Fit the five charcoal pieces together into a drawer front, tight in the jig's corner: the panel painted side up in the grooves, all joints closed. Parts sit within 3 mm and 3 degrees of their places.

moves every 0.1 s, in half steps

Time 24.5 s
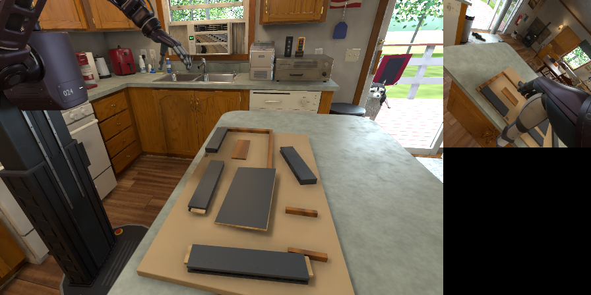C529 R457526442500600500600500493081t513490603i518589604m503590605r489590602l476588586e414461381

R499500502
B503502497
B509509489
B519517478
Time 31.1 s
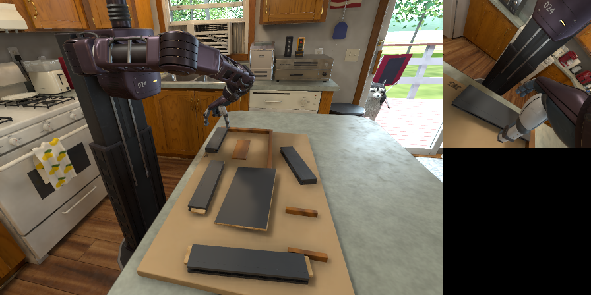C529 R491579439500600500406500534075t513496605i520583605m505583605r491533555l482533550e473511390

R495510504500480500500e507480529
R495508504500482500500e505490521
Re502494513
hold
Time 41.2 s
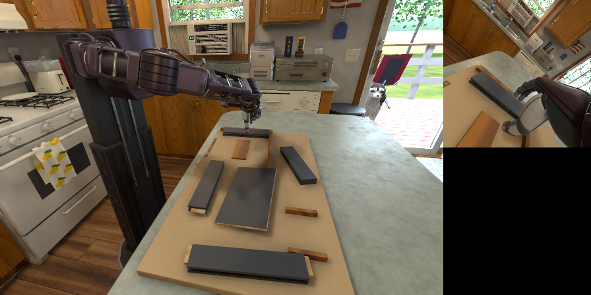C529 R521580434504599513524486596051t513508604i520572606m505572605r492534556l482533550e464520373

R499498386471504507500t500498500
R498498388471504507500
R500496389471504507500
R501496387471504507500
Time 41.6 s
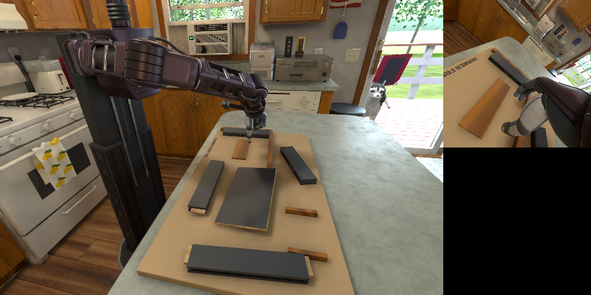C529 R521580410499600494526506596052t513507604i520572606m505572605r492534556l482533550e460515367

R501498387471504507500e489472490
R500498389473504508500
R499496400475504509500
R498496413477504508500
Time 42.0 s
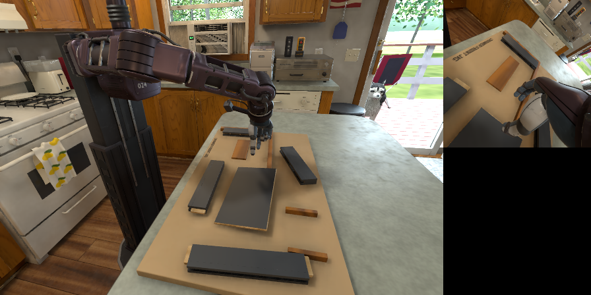C529 R521579391494598479528522594052t513507604i520572606m505572605r492534556l482533550e458511365

R499496438482504504500
R500498462487502502500
R499498484
R500500496
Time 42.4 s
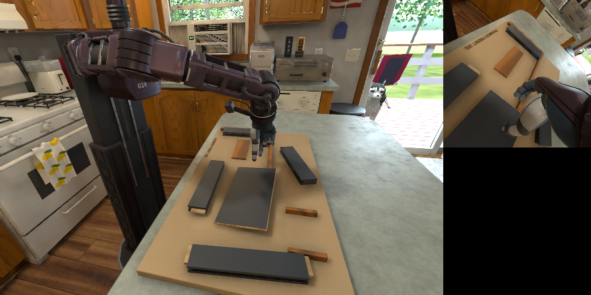C529 R520579380491595471529530591052t513507604i520572606m505572605r492534556l482533550e458510365

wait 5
R500498504
hold
R500498504
hold
hold
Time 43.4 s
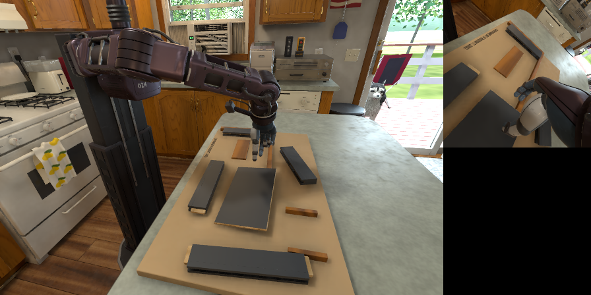C529 R521579381491595471529531591052t513507604i520572606m505572605r492534556l482533550e458511365

R499518502
R497538501e506518506
R497548501
R498542499
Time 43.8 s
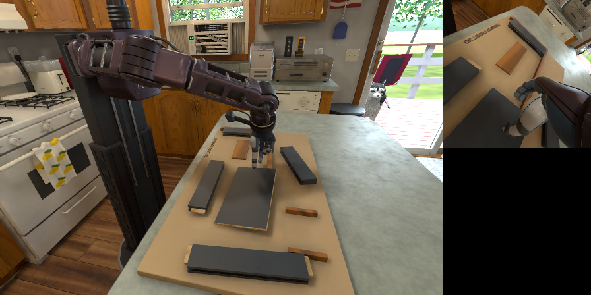C529 R521586380491595471529531591052t513507604i520572606m505572605r492534556l482533550e459513366

R495530493
R491516482
R489506474
R489500469
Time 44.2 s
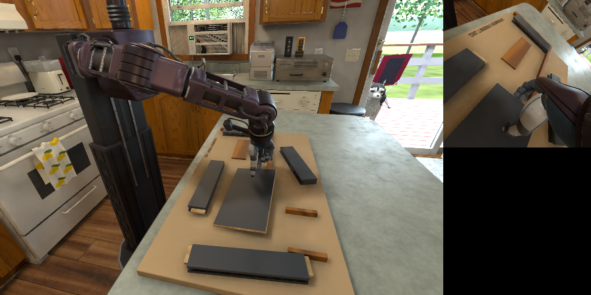C529 R519589376491595471529530591053t513507604i520572606m505572605r492534556l482533550e458517364

R489498469
R490498472
R492500485
R496500495
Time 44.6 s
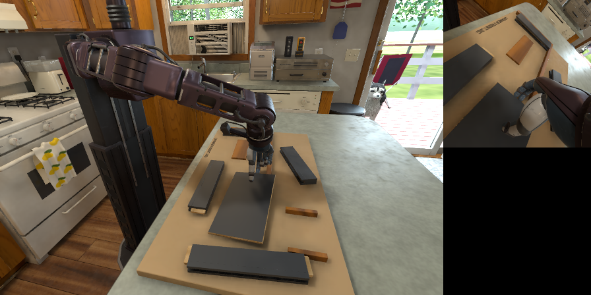C529 R518589371491595471529530591053t513507604i520572606m505572605r492534556l482533550e456517362

hold
R499498502
hold
hold
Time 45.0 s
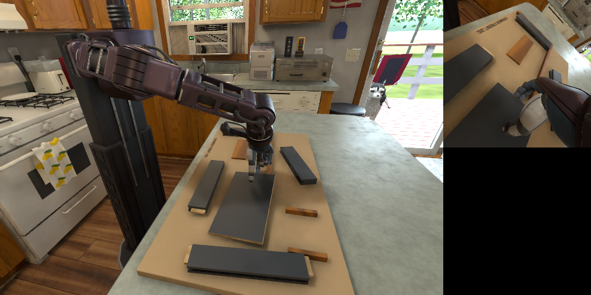C529 R517589371491595471529531591053t513507604i520572606m505572605r492534556l482533550e456517362

hold
hold
R499498502
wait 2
R501482507
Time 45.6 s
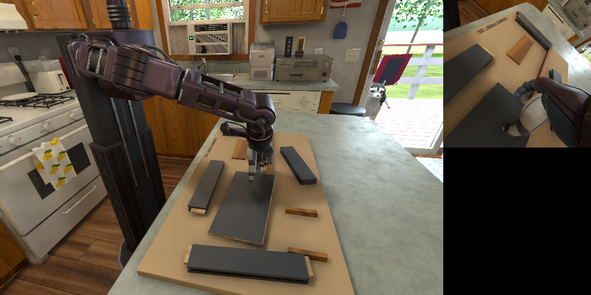C529 R517589371491595471529531591053t513507604i520572606m505572605r492534556l482533550e456517362

R502462513499504502500t500496500i500503499m500503500
R494444511502514501500i500503500e488456489
R482442504504526497500m500503500e471446473
R465460497507544495500
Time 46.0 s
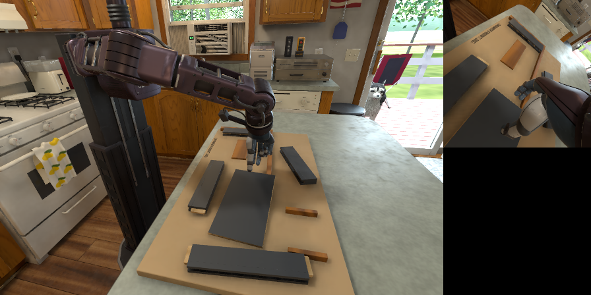C529 R517580372489595472537530588059t513504604i520575605m505575605r492534556l482533550e453510360

R454486496512558495500
R449502494513564493500
R448506495512566490500e423480453
R448504495510568489500e420488455
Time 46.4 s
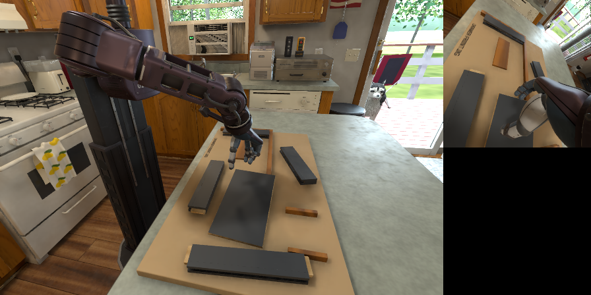C529 R508579371485597483567522571059t513503604i520575606m505575605r492534556l482533550e440504350

R447504497508568489500e418498459
R447504497507568488500e416510462
R447504497507568488500e418526466
R447504497505568487500e420528471
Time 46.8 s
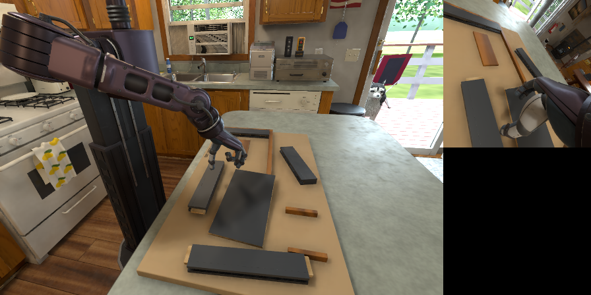C529 R497580370489599496595512529059t513503604i520575606m505575605r492534556l482533550e424506342

R450504496503566486500e428532478
R455504499500560487500e440534484
R462502498499552488500e455530490
R473502499499538493500e472520494
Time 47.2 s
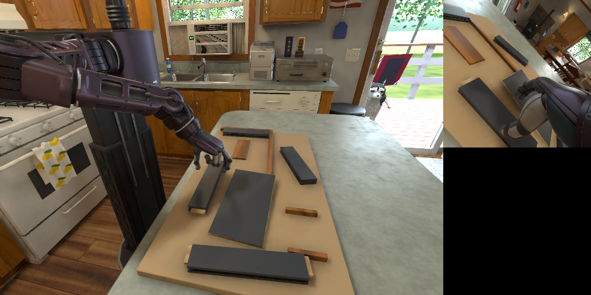C529 R488581369497600500599503489059t513503604i520575606m505575605r492534556l482533550e412512339

R484500501500524496500e486512497
R493500501499512497500e492506498
hold
hold
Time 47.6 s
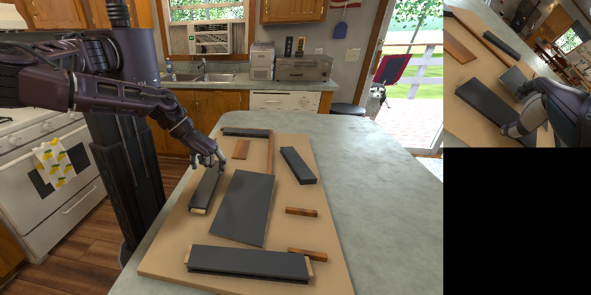C529 R486581369500600500597500478059t513503604i520575606m505575605r492534556l482533550e410514339

hold
hold
R501522503
R503544504
R500556504
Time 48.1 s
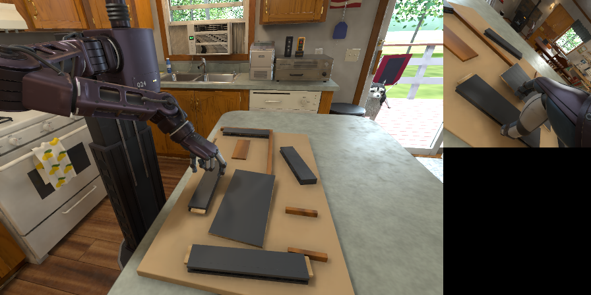C529 R486585369500600500598500478059t513503604i520575606m505575605r492534556l482533550e411516339

R501548503
R499530502
hold
hold
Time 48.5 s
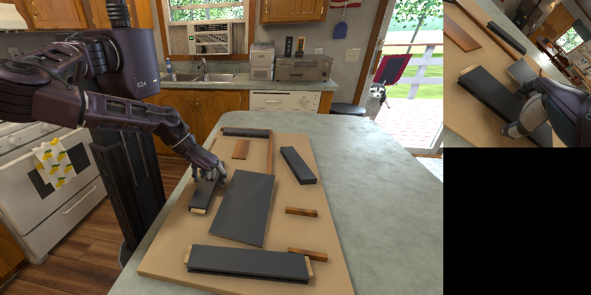C529 R486592369500600500597500478059t513503604i520575606m505575605r492534556l482533550e412520339

R500498504t500507500i500495500m500494500
Rt500513500i500489500m500488500
Rt500513500i500489500m500488500
Rt500511500i500489500m500489500
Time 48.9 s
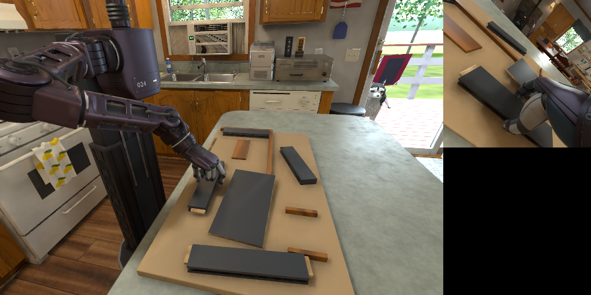C529 R486592369500600500597500478044t513511604i520568606m505568605r492534556l482533550e412520339

Rt500505499i500499499m500498499
Rt501521496i499493499m500492497r500500498l500500498
Rt503535489i498486497m500486494
Rt504536487i498483496m500483494r500500497l501500498
Rt504537486i498479495m499479493l501500498
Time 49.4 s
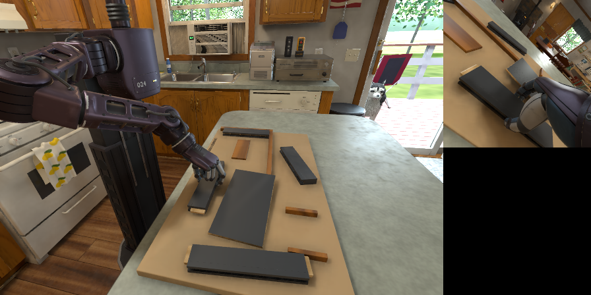C529 R486592369500600500598500478039t513515604i519566605m505566605r492534553l483533548e412520339

Ri499479495r500500498
Rr500500498l500500498
Rr500500498l500500498
hold
Rr500500498l500500498
R499486502
R499460502e496470498
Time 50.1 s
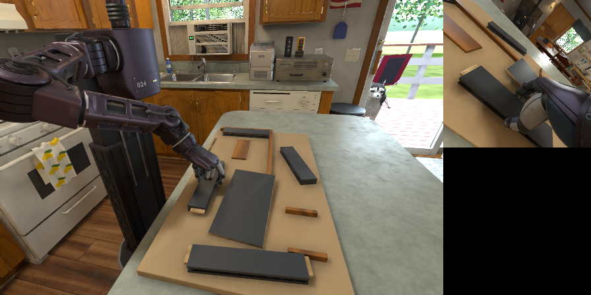C529 R486591369500600500598500478039t513515605i520566605m505566605r492533550l482533544e412519339

R505438507i498480496m500480494r500501498l500501499e497460496
R514426516
R532438537
R553468562t503536487r499501499l500501499
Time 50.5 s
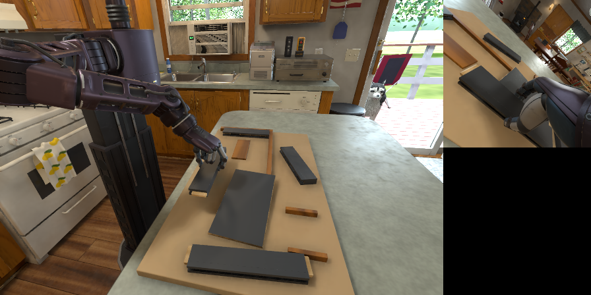C529 R489579372500600500597500478039t513515604i520566605m505566605r492534548l482534543e414512339

R570494578
R576506583e607502536
R575508585498498499500t503535487i499481496m499481494r500501499
R574506587t503534488i499482496
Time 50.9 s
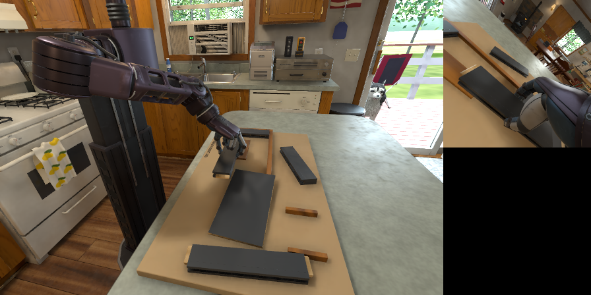C529 R501579385499600500598501478039t513515605i520566605m505566605r491535547l482535543e435513347

R574508587
R575506585t503533488r500501500e590512565
R570506582e580506567
R563506574
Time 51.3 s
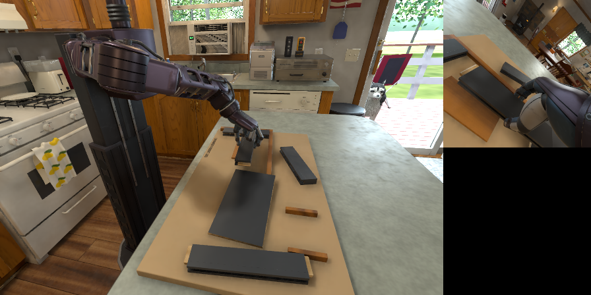C529 R517581404499600500598501479039t513514605i520566605m505566605r492536547l482535543e453515359

R551502561
R536502544
R520500526
hold
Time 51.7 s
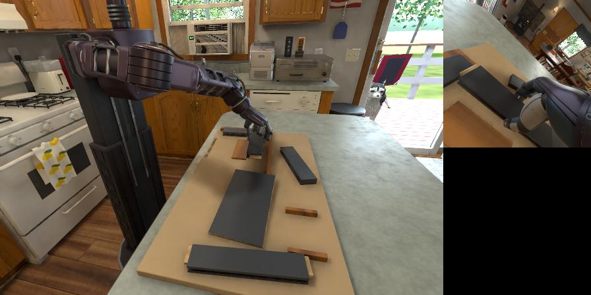C529 R526582413500600500598500479039t513514604i520566605m505566605r492536547l482535543e461517368

hold
hold
hold
R498514504
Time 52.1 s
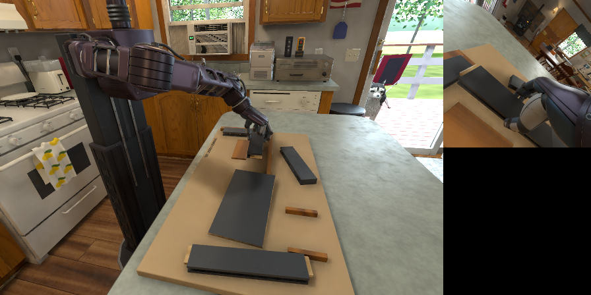C529 R526582413500600500598500479039t513514604i520566605m505566605r492536547l482535543e461517368

R498530504
R499538502
R499534502
R498532504
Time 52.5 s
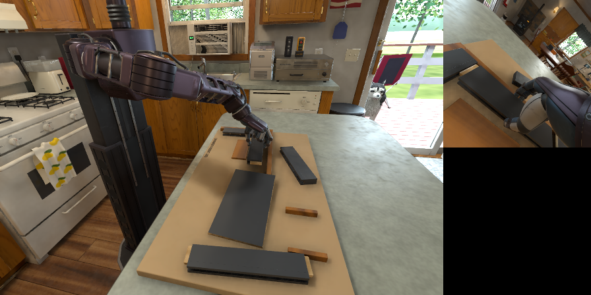C529 R526588413500600500598500479039t513514604i520566605m505566605r492536547l482535543e461522369

R497528505e503512506
R501518512
R503506520
R503500524
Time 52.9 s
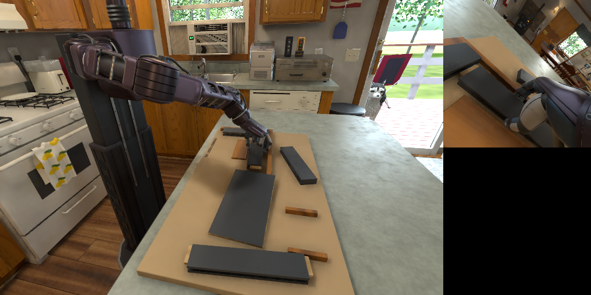C529 R526592414500600500598500479039t512514604i520566605m505566605r492536547l482535543e462524371

R504502527t502527493i499487498m500486497
Rt501509499i499496500m500495499
Rt500499500i500501500m500501500
Rt501497500i500503500m500503500
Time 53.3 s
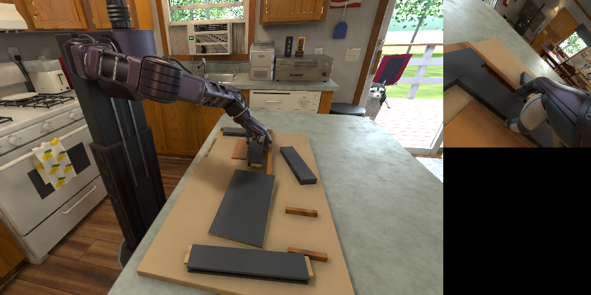C529 R527592417500600500598500478041t512513605i520566605m505567605r492536547l482535543e463524373

Rt501495500i500505500m500505500
Rt501490500i500509500m500509500r500499504l500499503
Ri500506500m500507500r500499503
Rt502489500i500501500m500504500r500498506l500498505
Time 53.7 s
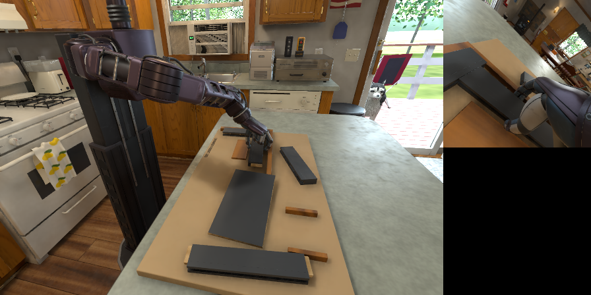C529 R527592417500600500598500479047t511512604i520573606m505571605r492535549l482534545e463524373

Rm500505500r500500503l500500503
Rt503488500i500498500r500501503l500500503
R497500505t503487500i500499500m501506500r500500502
Rt503486499m501507500
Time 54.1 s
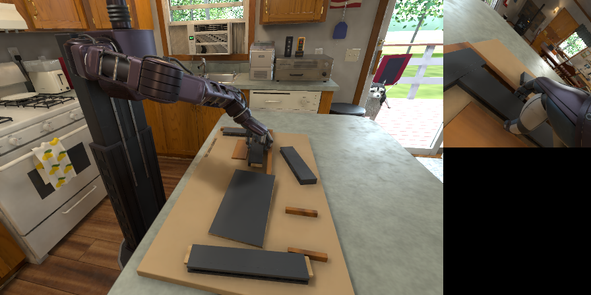C529 R527592417500600500598500479049t512510605i520572606m505571605r492535553l481534548e463524373

Rt502489499
Rt499502500m500506500r500499501l501500501
Rt498507501
hold
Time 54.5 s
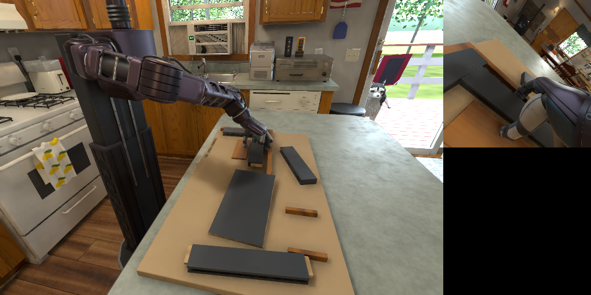C529 R526592418500600500598500479058t513502604i520572606m505574605r492534555l482534549e463524373

Rr500500501l500499501
Rt500502500
R500498500498500495500t500503500i500498500m500499500
R498494499495500479500t501512500i500494500m500493500r500500498l500500498
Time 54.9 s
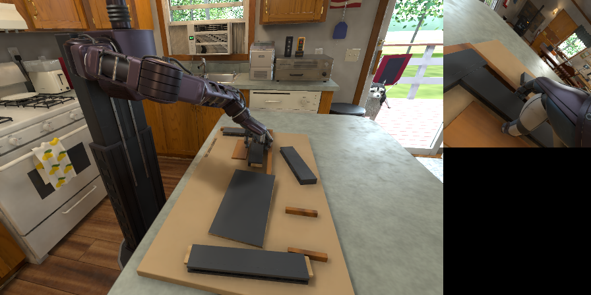C529 R527592418503600499598497479053t513507605i520571606m505574605r492534556l482533550e463525373

R496492498492500469500t501520498i499489499m500488499l501500498
R494488499492500464500t500499500i500502500m500499501r499500500l501500500
R501490498495500470500t499492500i500505500r500500501l500500501
R516494499498500483500t499490500i500507500m500506501
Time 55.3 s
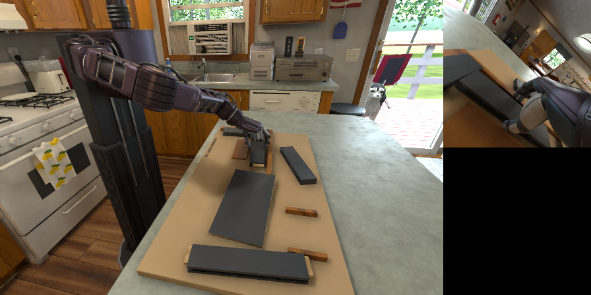C529 R527590417524597495595476479050t512509605i520571606m505571606r492534555l482533550e461528370

R525498500t500495500i500503500m500502500e508498511
R524498501t500499500
R521498500t501502500i500499500
R518500500
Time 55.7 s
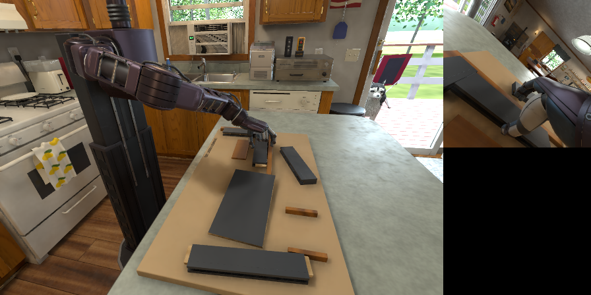C529 R532590416524597495595475479055t512505605i520573605m505572606r492534555l482533550e462528372

R513500500
Rt500503500
hold
R501498503499500497500t500506500
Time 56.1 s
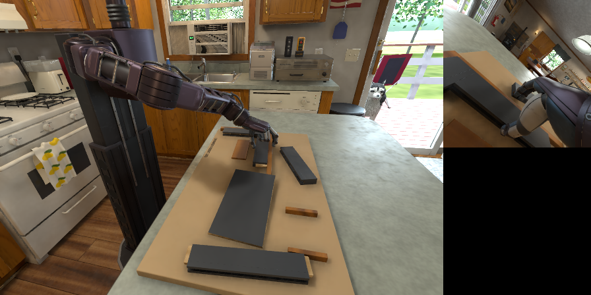C529 R533590416524597495595475479056t512503605i520572605m505572606r492534555l482533550e462528372

hold
Rt501507500
R499500502t501508500
R491500504500502500500t501508499
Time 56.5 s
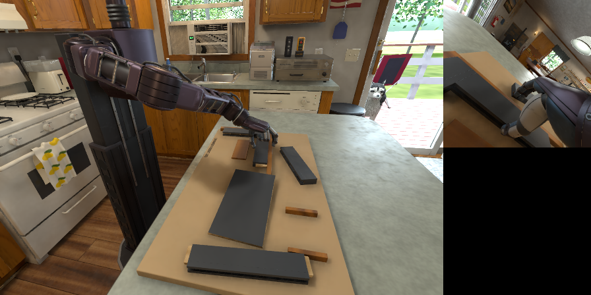C529 R533590416525597495594474479055t512504604i520572605m505572606r492534555l482533550e462528372

R482494504t501508499
R484474505
R488454496499500502500t501504500e498466487
R492452464502502510500t500497501e485454469
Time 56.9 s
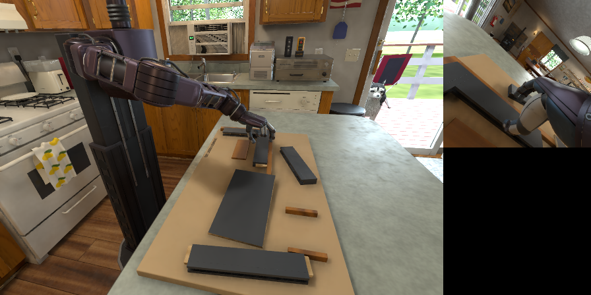C529 R530584416525597494594475479048t513512604i520572605m505572606r492534555l482533550e462526370

R491464427504504518500t499496501e471448456
R488480399506504523500t499495501e458456446
R485490386507504526500e456458450
R486498382507504529500t500499500
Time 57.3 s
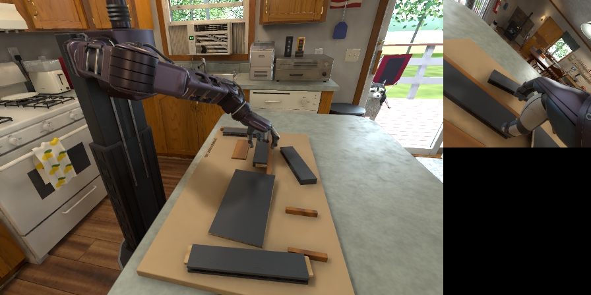C529 R527581396508600498596491475053t513507605i520572605m505572606r492534555l482533550e454517361

R487498383507506529500
R489498383507506529500
R486500384507506526500
R486500384507504526500
